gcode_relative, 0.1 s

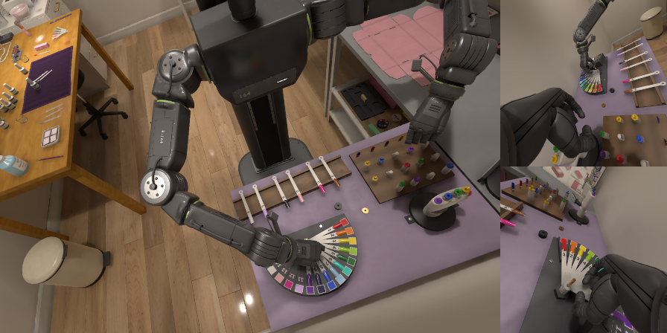R 550 -56 44, -13 4 -99, 42 91 -2, 7, tips 15 26 91, 15 53 92, 6 37 62, -8 34 55, -18 33 49. L 417 283 210, 0 0 -100, -59 80 0, 7, tips 14 -25 91, 15 -53 92, 6 -36 63, -8 -34 55, -18 -33 50. Base. Camera 684 -107 809, -51 -2 -86, 30 93 -20

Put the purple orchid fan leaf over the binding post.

T1 G91 G1 X-10.5 Y-3.9 Z9.4 A0.0 B0.3 C1.2 S6.5
T2 G91 G1 X0.0 Y0.0 Z0.0 A0.0 B0.0 C0.0 S6.3
